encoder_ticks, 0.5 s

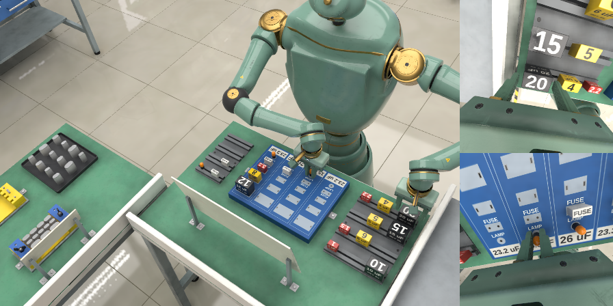R joints 82 2 -94 96 107 -107 132, 373 67 50, -1 -1 -100, -5 -100 1, 13. L joints 56 86 -63 121 107 -93 61, 365 412 72, -1 0 -100, -5 -100 0, 68. Torso joints 292. Base. Camera 1229 506 1333, -47 -44 -76, -57 81 -12
2984,2066,980,3145,3268,834,3555,13,2684,3024,1331,3423,3267,986,2738,68,292,0,0,2048

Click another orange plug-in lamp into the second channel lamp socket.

2967,2064,974,3133,3247,844,3542,0,2669,3016,1322,3413,3241,1010,2729,68,292,0,0,2048
